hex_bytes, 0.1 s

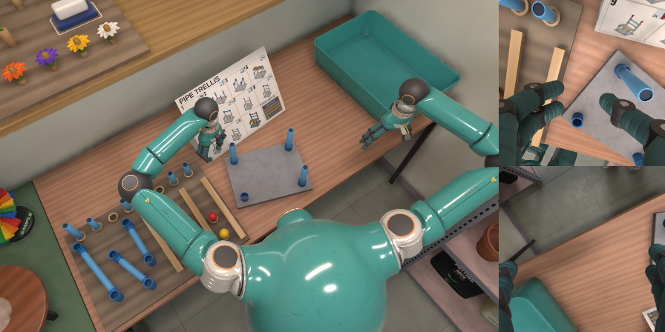R 418 995 640, -1 100 0, -98 -1 -18, 126, tips 0 -75 146, 12 74 147, -12 74 147. L -156 1075 650, -3 100 -2, 65 3 76, 35, tips 0 26 145, 12 -26 147, -12 -26 146. Base. Camera 2093, -2 88 48, 100 3 0

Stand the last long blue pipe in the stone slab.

80080080080080080000080080080080080080080080080083B6CE8187F88077C1B94800800800800800800800800800800800800
